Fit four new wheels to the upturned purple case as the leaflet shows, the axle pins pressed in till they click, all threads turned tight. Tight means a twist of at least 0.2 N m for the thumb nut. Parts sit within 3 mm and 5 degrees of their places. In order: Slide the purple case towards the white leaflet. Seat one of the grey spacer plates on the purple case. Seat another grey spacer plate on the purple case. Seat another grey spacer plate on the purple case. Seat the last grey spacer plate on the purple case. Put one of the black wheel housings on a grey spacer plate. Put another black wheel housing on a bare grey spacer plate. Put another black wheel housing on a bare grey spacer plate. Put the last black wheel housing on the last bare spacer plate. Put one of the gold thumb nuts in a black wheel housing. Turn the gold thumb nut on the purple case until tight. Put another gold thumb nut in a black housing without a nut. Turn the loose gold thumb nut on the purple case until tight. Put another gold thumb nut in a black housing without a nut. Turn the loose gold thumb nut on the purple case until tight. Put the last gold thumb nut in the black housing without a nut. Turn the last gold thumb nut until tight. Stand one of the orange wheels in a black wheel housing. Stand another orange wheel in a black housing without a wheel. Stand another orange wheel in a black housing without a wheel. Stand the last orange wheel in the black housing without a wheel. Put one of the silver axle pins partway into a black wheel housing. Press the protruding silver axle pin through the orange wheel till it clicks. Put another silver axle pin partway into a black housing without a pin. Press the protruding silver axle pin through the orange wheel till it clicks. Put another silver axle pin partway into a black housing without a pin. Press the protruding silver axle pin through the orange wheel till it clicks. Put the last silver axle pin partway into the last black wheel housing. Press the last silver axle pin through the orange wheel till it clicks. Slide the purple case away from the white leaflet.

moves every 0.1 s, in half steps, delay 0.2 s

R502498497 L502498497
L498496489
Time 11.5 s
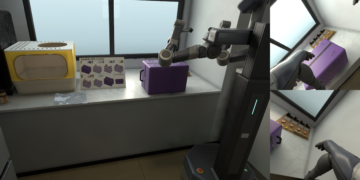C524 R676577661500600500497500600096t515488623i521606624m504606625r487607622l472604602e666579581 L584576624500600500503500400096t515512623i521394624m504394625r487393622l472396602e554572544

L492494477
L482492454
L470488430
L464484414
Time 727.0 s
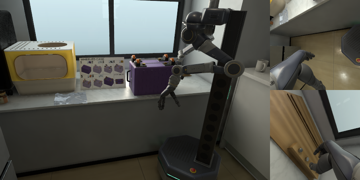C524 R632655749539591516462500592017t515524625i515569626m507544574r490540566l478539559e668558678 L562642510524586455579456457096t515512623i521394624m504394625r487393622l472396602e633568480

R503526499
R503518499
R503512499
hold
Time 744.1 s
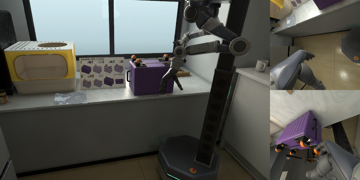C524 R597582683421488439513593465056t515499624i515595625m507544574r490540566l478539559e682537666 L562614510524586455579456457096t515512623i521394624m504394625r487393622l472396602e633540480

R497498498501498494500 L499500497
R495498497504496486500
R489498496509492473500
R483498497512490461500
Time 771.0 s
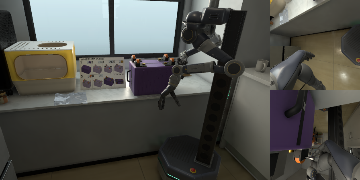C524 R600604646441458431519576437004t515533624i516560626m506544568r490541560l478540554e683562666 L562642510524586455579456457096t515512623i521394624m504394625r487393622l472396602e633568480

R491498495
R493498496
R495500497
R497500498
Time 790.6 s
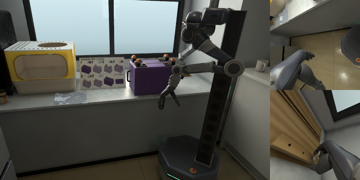C524 R646663753542591502496500600017t515524624i515569626m506544575r490540566l479539560e660564678 L562642510524586455579456457096t515512623i521394624m504394625r487393622l472396602e633568480

hold
R500496500t500505500i500495500
Rt500504500i500494500
Rt500504500
Rt500504500
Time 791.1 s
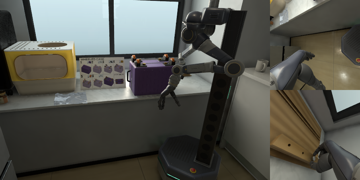C524 R645662754542591502496500600008t515531624i515562626m506544575r490540566l479539560e660563679 L562642510524586455579456457096t515512623i521394624m504394625r487393622l472396602e633568480

Rt500504499i501495499m500500499r500500499l500500499
Rt500506498i501492497m500500497r500500497l500500497
Rt500504499i501493498
Rt500505499i501492498m500500497r500500497l501500497
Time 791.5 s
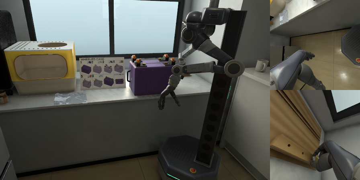C524 R645662754542591502496500600004t515533624i516561626m506544573r490540565l479539558e660563679 L562642510524586455579456457096t515512623i521394624m504394625r487393622l472396602e633568480

R500498496t501506499i502491498m500500497r500500497l501501498
Rt501507498m500500497r500500497l501501498
Ri501490497m500500497r500500497l500501498
Rt501505498i501491497m500500497r500500497l500500498
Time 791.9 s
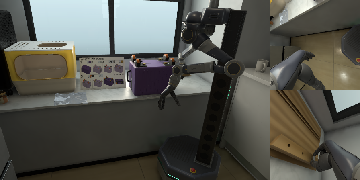C524 R645662754542591502496500600004t515534624i516561626m507544569r490540561l479540555e661563679 L562642510524586455579456457096t515512623i521394624m504394625r487393622l472396602e633568480

Ri501492498m500500497r500501498l500501498
Rt500504499
Rt500506499i501490497r500502499
Rt500507498m500500498
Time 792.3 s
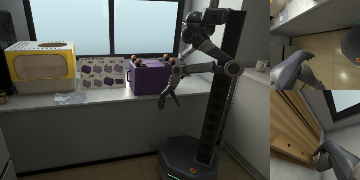C524 R645662754542591502496500600004t515534624i516561626m507544566r490541558l479541553e661563679 L562642510524586455579456457096t515512623i521394624m504394625r487393622l472396602e633568480

Rt500506499i501491497r499501499l500500499
Rt500504499i501493498m500500499
Rt500502499i501495498m500500501l500500501
Rt500501500i500498500m500500501r501500500l500500501
Rt500499500i500501500
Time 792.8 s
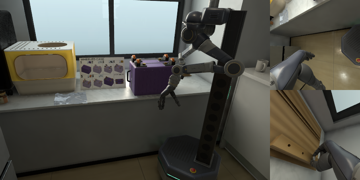C524 R645662754542591502496500600004t515534624i515561626m507544565r490542558l478541552e661563679 L562642510524586455579456457096t515512623i521394624m504394625r487393622l472396602e633568480

Rt500498500i500502500
Rt500497500i500503500
Rt500496500i499504500
Rt500493500i499509499m500500502r500499504l501499502
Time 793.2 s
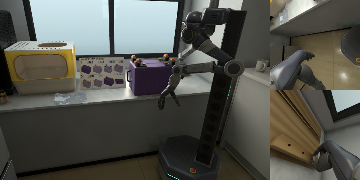C524 R645662753542591502496500600007t515531624i515563626m507544565r491542558l478541553e661563679 L562642510524586455579456457096t515512623i521394624m504394625r487393622l472396602e633568480

Ri499509499m500501504r499499504l501499504
Ri500504499m499499506l500500503
Ri500499500m499499505r499500502l500500503
Rm500499504r500500502
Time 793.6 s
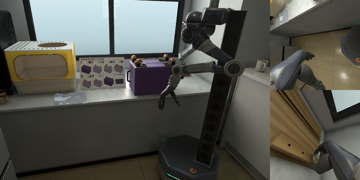C524 R645662753542591502496500600018t515525624i515572625m507544569r490541562l479540556e661563679 L562642510524586455579456457096t515512623i521394624m504394625r487393622l472396602e633568480

Rr500500502l500500502
Ri500499500m500500502r500500502l500500501
Rr500500502
Rl500499501
Rr500499501
Rr500499501
Rl501500501
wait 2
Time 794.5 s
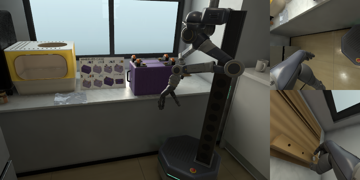C524 R645662753542591502496500600017t515525624i515570625m506543574r490540566l479539560e661563679 L562642510524586455579456457096t515512623i521394624m504394625r487393622l472396602e633568480

R501500498t500508500i500492500
Rt500502500i500498500
Rt501507499i501493499m500500499r500500498l500500498
Rt500504500i500495500m500500501r500501500l500499500
Rt500503500i500496500
Rt500502500i500496500r500500501l500500501
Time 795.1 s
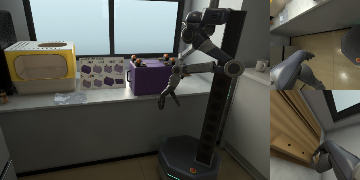C524 R645663753542591502496500600007t515531624i515563625m506543573r490540565l479539559e660564678 L562642510524586455579456457096t515512623i521394624m504394625r487393622l472396602e633568480

Rm500501500
Rt500505499i501493498m500500498r500500498l500501498
Rm500500497r500500497l501500497
Rt500505499i501493498m500500497r500500497l501500497
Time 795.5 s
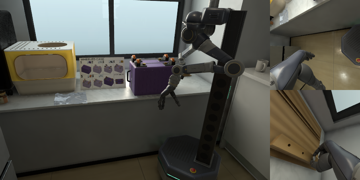C524 R645662754542591502496500600005t515533624i515562626m506544574r490540566l478539559e660563679 L562642510524586455579456457096t515512623i521394624m504394625r487393622l472396602e633568480

Rt501506498i501492497m500500497r500500497l501501497
Rt501507498i502490497m500500497r500500497l501500498
Rt501508497i502489496m500500497r500500497l500500498
Rt501510497i502487496m500500497r500500497l500500498
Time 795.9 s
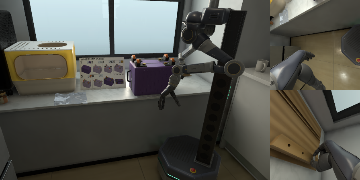C524 R645662754542591502496500600004t515534624i515562625m506544570r490540562l479540555e660563679 L562642510524586455579456457096t515512623i521394624m504394625r487393622l472396602e633568480

R499500497t501511496i502486495m500500497l500500498
Rm500500497r500501497l500501498
Rm500500497l500501498
Rm500500497
hold
R499496497m500501498r499501499l500501499
R499488497
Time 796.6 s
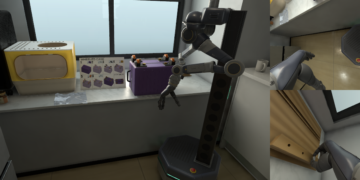C524 R645662754542591502496499600004t515534623i515561625m507544564r490541557l478541552e660564678 L562642510524586455579456457096t515512623i521394624m504394625r487393622l472396602e633568480

R499480497
R499470497t501509498i502490497r500502499
R499468497t501504499i501495499
R501468498t501503499i501496499m500500501r500501500l500500501
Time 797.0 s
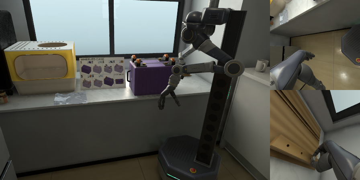C524 R645659753542591502496500600003t515534623i516560625m507545562r490542556l478542551e663561679 L562642510524586455579456457096t515512623i521394624m504394625r487393622l472396602e633568480

R501470498m500500502r500499501l501500501
R501472498t500504499r500499502e508478507
R500482496i500495499l501499501
R499490497
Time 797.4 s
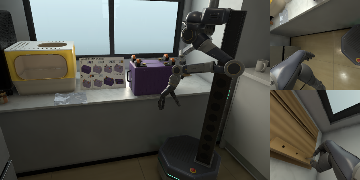C524 R645653753542591502496500600004t516533623i516560625m507545564r490542557l478542552e666557679 L562642510524586455579456457096t515512623i521394624m504394625r487393622l472396602e633568480

hold
hold
hold
R501488498
R499474497
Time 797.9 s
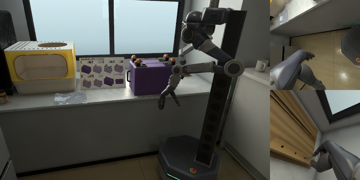C524 R645652753542591502496500600004t515533624i516560625m507545564r490542558l479541552e666556680 L562642510524586455579456457096t515512623i521394624m504394625r487393622l472396602e633568480

R499448497
R501424498
R501406498t500506498i501494498m500500501e531438502
R501396498t500508498i501493498e526430504
